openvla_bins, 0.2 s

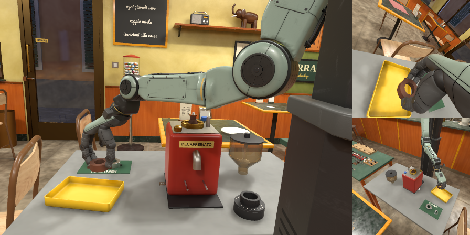R -236 131 727, -4 98 21, -88 -13 45, 50, tips 19 21 149, 31 91 150, 8 91 150, -13 52 67. Camera 418, 5 -98 -21

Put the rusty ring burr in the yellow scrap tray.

103 149 123 128 129 129 79 128 128 128 128 128 128 128 128 128 128 128 128
